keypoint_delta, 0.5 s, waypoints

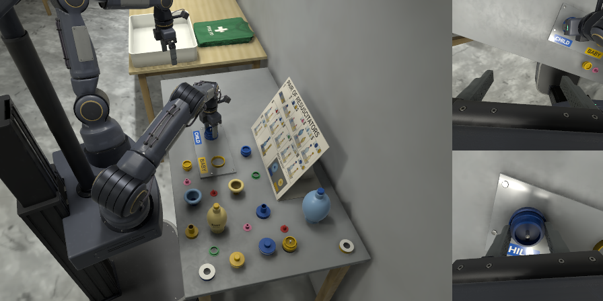R -79 991 1079, 0 100 0, 58 0 -81, 53. L -237 676 1194, 0 100 0, 44 0 -90, 110. Base. Camera 1749, -1 72 70, 100 1 0

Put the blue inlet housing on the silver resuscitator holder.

R500503500491499511508499488 L500500500500500500500500500 B500500500
